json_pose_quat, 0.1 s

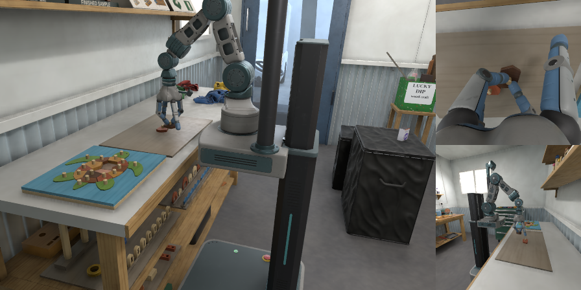R 407 -154 882, 0 -1 -100, 73 68 -1, 5, tips 0 -11 156, 108 0 151, 0 13 156, -98 0 155. Base. Camera -183 1101 1309, 26 -89 -36, -96 -29 3
{"arm": {"position": [0.407, -0.154, 0.882], "rotation": [0.001, 0.401, 0.916, -0.004], "gripper": 0.005, "thumb": [0.000, -0.011, 0.156], "index": [0.108, 0.000, 0.151], "middle": [0.000, 0.013, 0.156], "ring": [-0.098, 0.000, 0.155]}, "base": [0.000, 0.000, 0.000]}

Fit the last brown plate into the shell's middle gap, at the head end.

{"arm": {"position": [0.416, -0.098, 0.882], "rotation": [-0.002, 0.381, 0.925, 0.000], "gripper": 0.000, "thumb": [0.000, 0.007, 0.144], "index": [0.109, 0.000, 0.150], "middle": [0.000, -0.016, 0.136]}}
